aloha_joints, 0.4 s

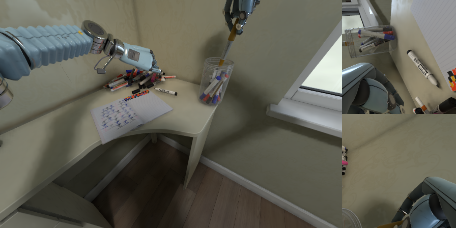R joints 102 90 -31 108 -114 86 -160, 661 -306 277, 24 -37 -90, 97 18 18, 0, tips 15 68 128, 18 98 127, 7 69 66, -10 65 57, -22 63 50. L joints 124 45 -96 49 -22 47 50, 825 -36 100, 82 -14 -55, 30 93 21, 7, tips 17 -67 126, 17 -111 127, 6 -70 81, -9 -63 72, -20 -61 63. Torso joints 108. Camera 257 -17 311, 74 -15 -66, -21 -98 0
[2.166, 0.781, -1.668, 0.859, -0.392, 0.824, 0.879, 0.06, 0.017, -0.067, 0.126, 0.017, -0.111, 0.127, 0.006, -0.070, 0.081, -0.009, -0.063, 0.072, -0.020, -0.061, 0.063, 1.781, 1.578, -0.543, 1.878, -1.985, 1.495, -2.791, 0.00, 0.015, 0.068, 0.128, 0.018, 0.098, 0.127, 0.007, 0.069, 0.066, -0.010, 0.065, 0.057, -0.022, 0.063, 0.050, 0.108]

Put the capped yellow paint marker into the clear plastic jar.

[2.227, 0.877, -1.586, 1.008, -0.533, 0.794, 0.994, 0.06, 0.018, -0.067, 0.126, 0.017, -0.111, 0.127, 0.007, -0.070, 0.081, -0.010, -0.063, 0.071, -0.020, -0.061, 0.063, 1.857, 1.601, -0.481, 1.895, -1.951, 1.572, -2.806, 0.00, 0.017, 0.081, 0.124, 0.020, 0.084, 0.122, 0.007, 0.069, 0.065, -0.010, 0.065, 0.057, -0.021, 0.062, 0.050, 0.073]
